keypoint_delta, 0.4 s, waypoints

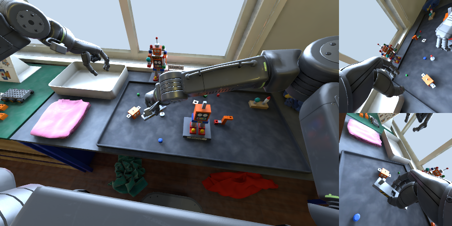R -61 390 315, -1 100 0, -61 0 79, 19, tips 13 23 104, 20 55 105, 5 55 105, -8 35 49, -18 34 44. L -253 271 411, 0 100 0, -62 0 -79, 30, tips 13 -18 104, 20 -60 105, 5 -61 105, -9 -34 55, -18 -33 49. Base. Camera 552, 0 79 61, 100 0 0

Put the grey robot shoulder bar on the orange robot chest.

R622429505484499506523499492t502516495i499491497m499493498r500500500l500501499 L500500500497500496502500503t500500500i500500500m500500501l499500500 B500500500
